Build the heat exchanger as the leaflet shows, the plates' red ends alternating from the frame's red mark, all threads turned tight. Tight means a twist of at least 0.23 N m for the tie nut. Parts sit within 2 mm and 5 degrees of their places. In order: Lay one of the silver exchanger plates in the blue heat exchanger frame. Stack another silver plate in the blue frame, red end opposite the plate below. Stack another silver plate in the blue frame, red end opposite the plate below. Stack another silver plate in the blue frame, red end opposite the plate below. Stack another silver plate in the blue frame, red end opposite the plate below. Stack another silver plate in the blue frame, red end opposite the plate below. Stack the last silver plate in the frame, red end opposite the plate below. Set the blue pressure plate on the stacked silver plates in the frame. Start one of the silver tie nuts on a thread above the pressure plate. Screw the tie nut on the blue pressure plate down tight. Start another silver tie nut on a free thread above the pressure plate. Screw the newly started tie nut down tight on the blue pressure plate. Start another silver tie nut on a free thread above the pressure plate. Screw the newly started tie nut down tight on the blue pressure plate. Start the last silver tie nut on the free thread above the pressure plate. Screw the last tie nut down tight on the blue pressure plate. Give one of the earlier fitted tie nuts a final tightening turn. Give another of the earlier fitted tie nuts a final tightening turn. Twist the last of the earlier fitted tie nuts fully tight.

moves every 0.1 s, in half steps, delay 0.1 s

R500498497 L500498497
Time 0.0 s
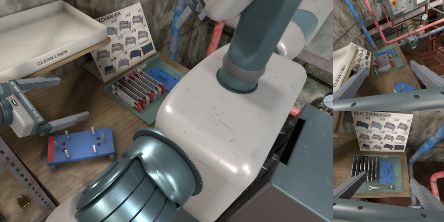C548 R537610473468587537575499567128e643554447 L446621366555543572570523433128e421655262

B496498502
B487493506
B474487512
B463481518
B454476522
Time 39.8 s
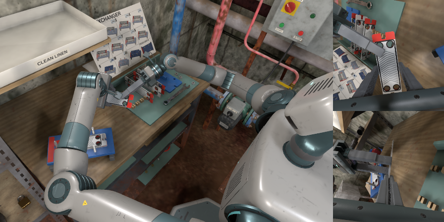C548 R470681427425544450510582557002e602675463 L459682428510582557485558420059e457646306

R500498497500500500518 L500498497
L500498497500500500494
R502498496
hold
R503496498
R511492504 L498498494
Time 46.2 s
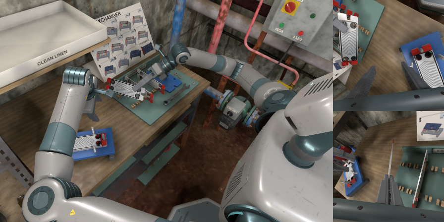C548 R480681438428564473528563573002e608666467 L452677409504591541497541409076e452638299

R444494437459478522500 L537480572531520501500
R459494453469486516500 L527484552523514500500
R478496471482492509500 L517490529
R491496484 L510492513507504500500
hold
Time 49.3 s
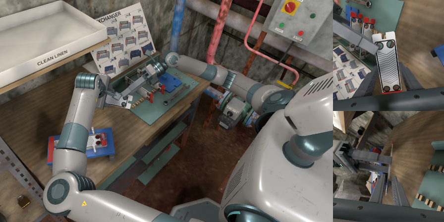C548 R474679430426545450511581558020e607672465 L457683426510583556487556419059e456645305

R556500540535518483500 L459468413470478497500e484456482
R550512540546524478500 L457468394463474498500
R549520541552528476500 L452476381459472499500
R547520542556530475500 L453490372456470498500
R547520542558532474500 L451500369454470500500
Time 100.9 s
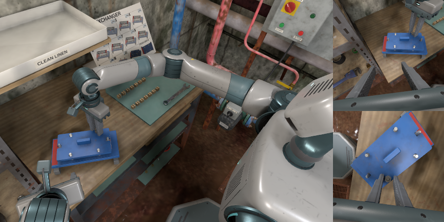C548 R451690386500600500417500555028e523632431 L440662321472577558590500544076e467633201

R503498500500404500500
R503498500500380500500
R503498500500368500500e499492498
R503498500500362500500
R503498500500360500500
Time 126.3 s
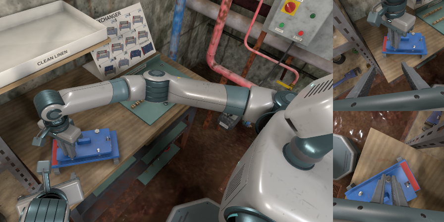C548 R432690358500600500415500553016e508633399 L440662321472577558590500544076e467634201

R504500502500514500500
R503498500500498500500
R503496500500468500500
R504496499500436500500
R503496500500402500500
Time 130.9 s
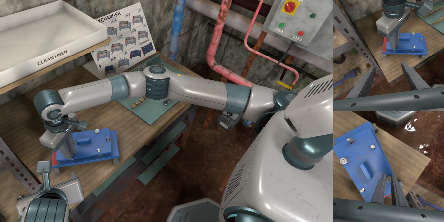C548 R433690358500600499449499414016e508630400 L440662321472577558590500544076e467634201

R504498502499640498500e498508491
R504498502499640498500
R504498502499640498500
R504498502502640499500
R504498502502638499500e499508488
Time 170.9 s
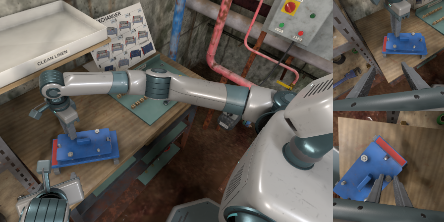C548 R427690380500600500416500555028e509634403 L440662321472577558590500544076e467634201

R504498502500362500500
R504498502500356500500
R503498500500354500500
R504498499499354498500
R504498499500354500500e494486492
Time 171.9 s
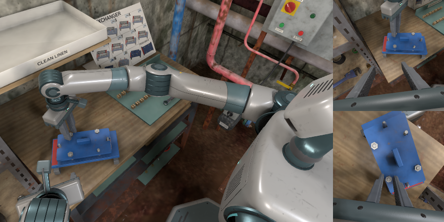C548 R427690380500600499493499400028e509630404 L440662321472577558590500544076e467634201

R503498500500354500500
R504498502500354500500
R504498499500352500500
R504498502500354500500e496490491
R503498500500354500500
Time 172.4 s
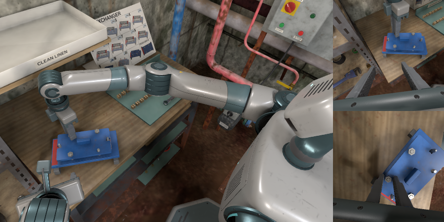C548 R427690380501600500583499445028e509628403 L440662321472577558590500544076e467634201

R503496500498354501500
R503498500498352501500
R504498502498352501500
R504498502500354500500e497492492
R503498500500356500500
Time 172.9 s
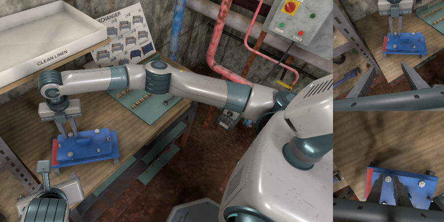C548 R427690380501600500589499546028e509627404 L440662321472577558590500544076e467634201

R504496499500368500500
R504498499498386501500
R503498500498424501500
R504498502498460501472
R503498500
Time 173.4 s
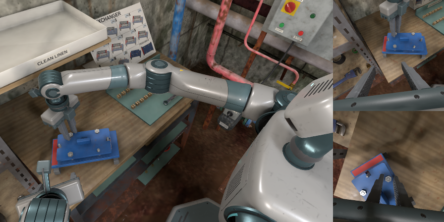C548 R427690380500600500537500593017e509627404 L440662321472577558590500544076e467633201

hold
hold
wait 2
R504498502500534500500
R504498502500568500500
R504498502502604499500e497500487
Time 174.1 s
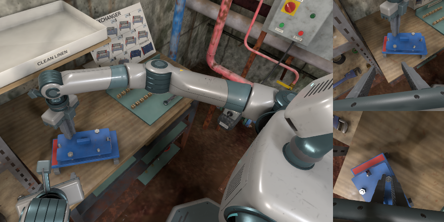C548 R427690380500600500544500590016e509627404 L440662321472577558590500544076e467633201

R504498502502626499500
R504498502502640499500
R504498502502646499500
R504498502502646499500e496504485
R504498502502646499500
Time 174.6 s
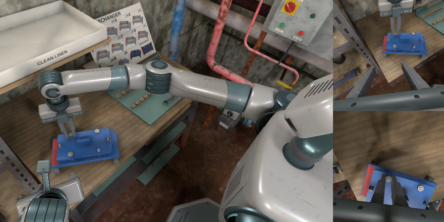C548 R427690380500600500598500519016e509628404 L440662321472577558590500544076e467634201

R506498501502646499500
R506498501502648499500e495498486
R506498501500648500500
R506498501500648500500
R506498501500648500500
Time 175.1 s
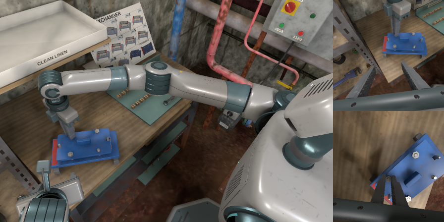C548 R427690380500600500565500424016e509628404 L440662321472577558590500544076e467634201

R506498501500648500500
R506498501500648500500
R506498501499642498500e497506490
R506498501499616498500
R506498501500588500500
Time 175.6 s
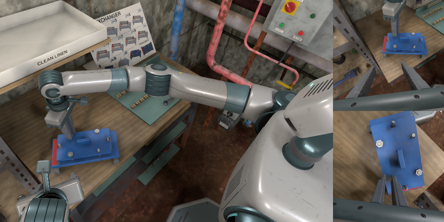C548 R427690380500600500468500405016e509630404 L440662321472577558590500544076e467634201

R506498501500566500500
R506498501500556500500
R506498501500554500500
R506498501500552500500
R506498501500552500500
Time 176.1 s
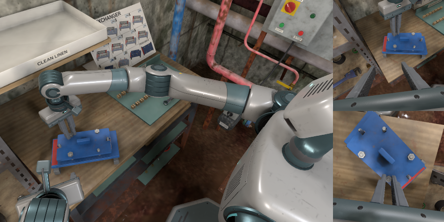C548 R427690380500600500430500429016e509631404 L440662321472577558590500544076e467634201

R506498501500552500500e496498491
R506498501500552500500
R506498501500552500500
R506498501499552498500
R506498501499552498500
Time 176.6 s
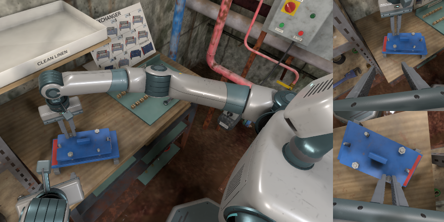C548 R427690380500600500408500460016e509631403 L440662321472577558590500544076e467634201

R504498502500550500500
R504498502500488500500
hold
hold
hold
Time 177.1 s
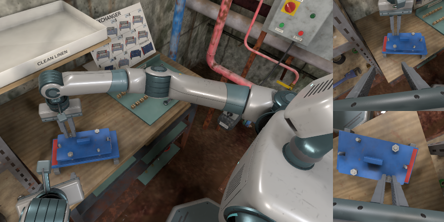C548 R427690380500600500407500464016e509632403 L440662321472577558590500544076e467634201

hold
hold
R506498501500510500500
R506498501500522500500
R506498501500522500500
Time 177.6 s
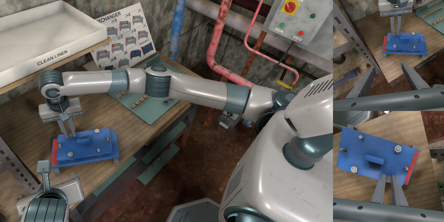C548 R427690380500600500407500464016e509632403 L440662321472577558590500544076e467634201

R506498501500516500500
hold
hold
hold
R506498501500524500500
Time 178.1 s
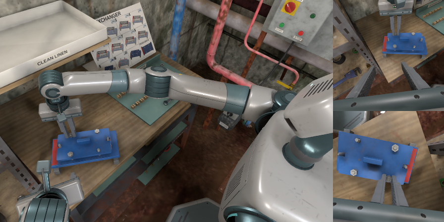C548 R427690380500600500404500471016e509632403 L440662321472577558590500544076e467634201

R506498501500546500500
R506498501500564500500
R506498501500570500500e497498492
R506498501500570500500
R506498501500566500500
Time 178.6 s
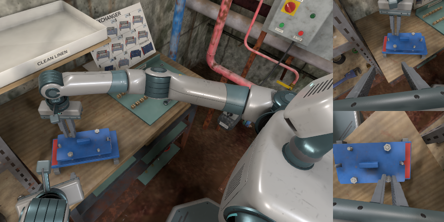C548 R427690380500600500400500503016e509632403 L440662321472577558590500544076e467634201

R506498501500554500500
R506498501500540500500
R506498501500532500500
R506498501500528500500
R506498501500526500500
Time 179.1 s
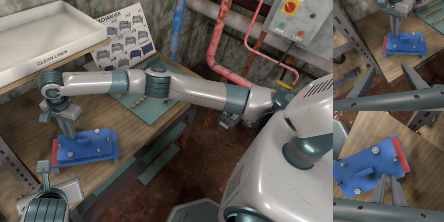C548 R427690380500600500405500533016e509633403 L440662321472577558590500544076e467634201

R506498501500498500500
hold
hold
R504498499
hold
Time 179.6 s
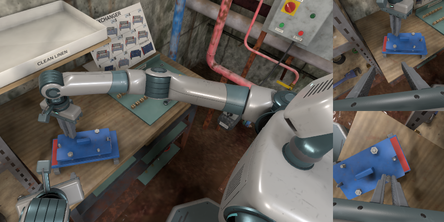C548 R427690380500600500406500533016e509633403 L440662321472577558590500544076e467634201

R504498499500502500500
R504498499500512500500
R504498499500524500500
R504498499500526500500
hold
hold
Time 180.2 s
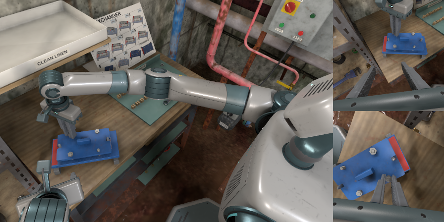C548 R427690380500600500408500540017e509633403 L440662321472577558590500544076e467634201

hold
hold
R504498499500506500510
R504496499
hold
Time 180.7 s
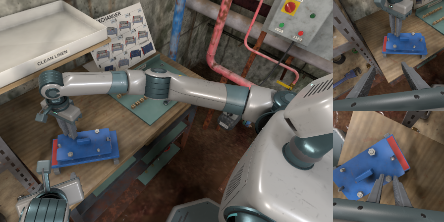C548 R427691380500600500409500542027e509634402 L440662321472577558590500544076e467634201

hold
hold
hold
R503492500498498501500
R504480499498492501500
R509466506500482500500
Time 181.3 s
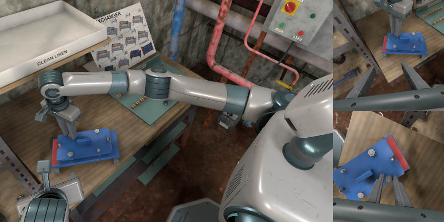C548 R427689380500600500409500542027e509633403 L440662321472577558590500544076e467634201

R519452518500470500500
R539448541500458500500
R563458573500452500500e541494597
R586472600500448500500e563504628
R605486621500446500500e581494649
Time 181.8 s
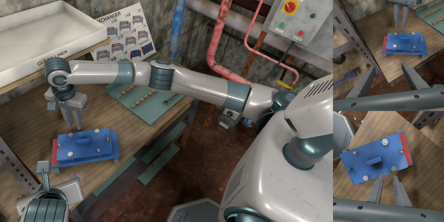C548 R435681390499600500401499515027e515631417 L440662321472577558590500544076e467633201

R615494631499446498500e595486651
R620496635499446498500e606478646
R623498635499446498500e615486634
R623500635499446498500e615496618
R623502638500446497500e621502606
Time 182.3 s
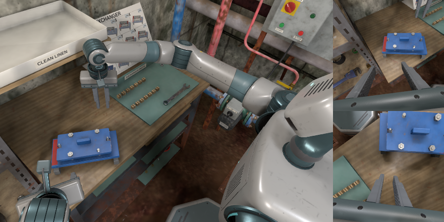C548 R459680417499600500403499476027e537628448 L440662321472577558590500544076e467633200

R620502637500446497500
R620502637499446498500
R620502637499446498500
R618502639499446498500
R616504638500446497500e625496555
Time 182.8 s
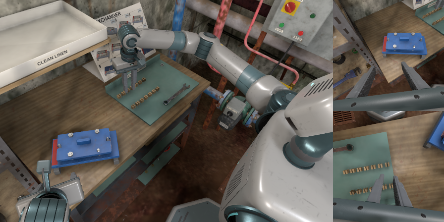C548 R483681446499600500419499441027e565630466 L440662321472577558590500544076e467633200

R608508641502446499500
R594516647502446499500
R581524652500446500500
R567534657500446500500
R558540662502446499500
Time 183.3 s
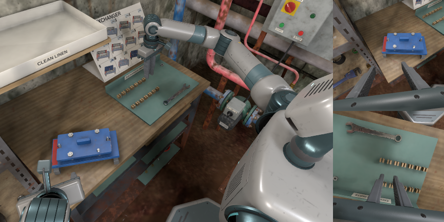C548 R502685477500600499448499415027e586630474 L440662321472577558590500544076e467634201

R552542664503444500500e522502506
R552542664503446500500e510500503
R551542662503448500500
R548540649503452500500
R544538630503462500500
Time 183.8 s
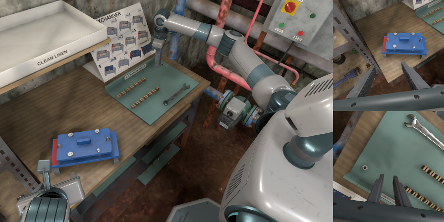C548 R512694511500600499483499401027e589631474 L440662321472577558590500544076e467634201

R537532598503474500500
R527524565503486500500
R517516535
R509508516
R504502505503498500500
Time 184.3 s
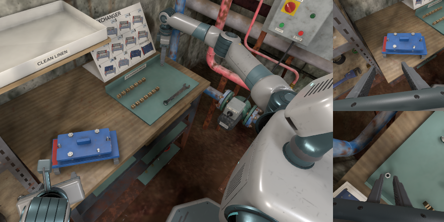C548 R518699525500600499495499400027e585632474 L440662321472577558590500544076e467634201

hold
hold
hold
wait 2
R499496496
hold
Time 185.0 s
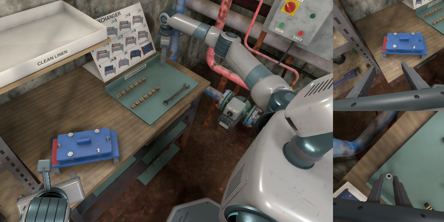C548 R518700525500600500495500400027e586632474 L440662321472577558590500544076e467634201

R499496496
hold
R500498497
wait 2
R503502498
R503508498
R503518498
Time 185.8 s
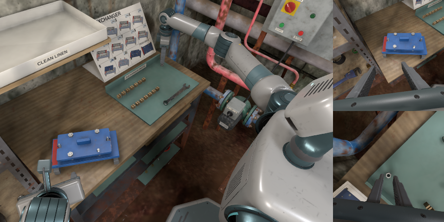C548 R517700525500600500495500400027e586633474 L440662321472577558590500544076e467634201

R503524498
R502528499
R502528499
R502524499
R502516499
